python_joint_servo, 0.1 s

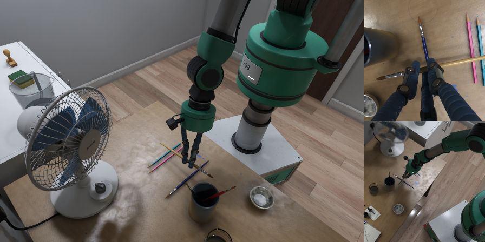R joints -27 14 47 93 37 14 120, 605 345 852, 16 24 -96, 80 -60 -2, 16. Torso joints 167. Camera 839 744 1492, -31 -64 -71, -93 37 7
arm.servo_j([-0.479, 0.252, 0.818, 1.621, 0.638, 0.239, 2.087])
arm.gripper.move(0.016)
torso.move(0.167)

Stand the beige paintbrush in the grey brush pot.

arm.servo_j([-0.450, 0.116, 0.985, 1.534, 0.944, 0.343, 1.797])
arm.gripper.move(0.000)
